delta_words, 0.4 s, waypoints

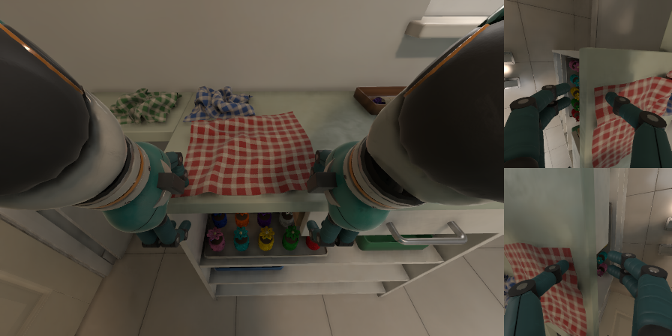R 105 246 179, 0 89 46, 0 46 -89, 56, tips 0 -37 145, 12 36 146, -12 37 146. L -114 246 176, 0 89 45, 0 -45 89, 51, tips 0 35 145, 12 -34 146, -12 -34 146. Base. Head 0 44. Camera 1045, 0 69 72, 100 0 0

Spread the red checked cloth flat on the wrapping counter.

R right 2 up 1 near 10 tipaway 5 close 14t500506500i500492500m500492500 L left 3 up 1 near 10 tipaway 5 close 15t500494500i500507500m500507500 B499500500
